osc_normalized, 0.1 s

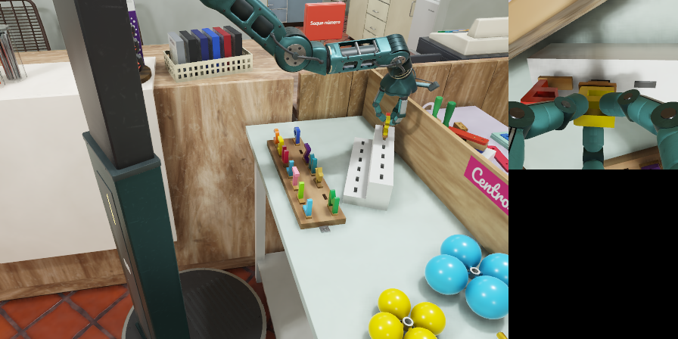R 621 -220 156, 8 8 -99, -99 -10 -8, 15, tips 0 -14 152, 13 8 151, -15 9 152. Base. Camera -312 -825 677, 48 67 -56, 81 -58 -1

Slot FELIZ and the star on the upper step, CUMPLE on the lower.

[0.000, 0.000, -0.017, 0.000, 0.000, 0.000, 1.00, 0.000, 0.000, 0.000, 0.000, 0.000, 0.000, 0.000, 0.000, 0.000, 0.000, 0.000, 0.000]
